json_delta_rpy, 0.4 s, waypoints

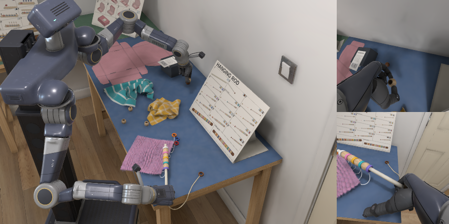R 454 -271 785, -4 44 -90, 97 23 7, 36, tips 60 -13 115, 21 42 62, 5 33 87, -10 37 59, -15 24 69. L 531 416 874, 5 -27 -96, -14 -95 26, 9, tips 17 -29 107, 18 -63 108, 6 -44 65, -10 -42 57, -22 -41 52. Base. Camera 560 -1169 1953, -7 77 -63, 100 7 -2

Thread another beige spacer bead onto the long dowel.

{"right": {"position": {"x": -0.1, "y": -0.2, "z": -0.3}, "rotation": {"roll": -0.2, "pitch": 0.2, "yaw": -0.1}, "grip": 0.36, "thumb": {"thumb_x": -0.2, "thumb_y": -0.1, "thumb_z": 0.7}, "index": {"index_x": 0.0, "index_y": 0.1, "index_z": -0.4}, "middle": {"middle_x": 0.0, "middle_y": 0.0, "middle_z": 0.7}, "ring": {"ring_x": -0.7, "ring_y": 3.0, "ring_z": -1.9}, "little": {"little_x": 2.2, "little_y": 0.2, "little_z": -1.0}}, "left": {"position": {"x": 2.0, "y": -3.9, "z": 5.4}, "rotation": {"roll": -1.9, "pitch": -0.3, "yaw": -0.7}, "grip": 0.00, "thumb": {"thumb_x": -0.1, "thumb_y": -1.9, "thumb_z": -1.3}, "index": {"index_x": 0.0, "index_y": 4.1, "index_z": -1.5}, "middle": {"middle_x": 0.0, "middle_y": 0.0, "middle_z": -0.1}, "ring": {"ring_x": -0.2, "ring_y": -0.2, "ring_z": -0.1}, "little": {"little_x": 0.7, "little_y": 0.8, "little_z": 0.5}}, "base": {"forward": 0.2, "left": 0.0, "turn_left": 0.0}}
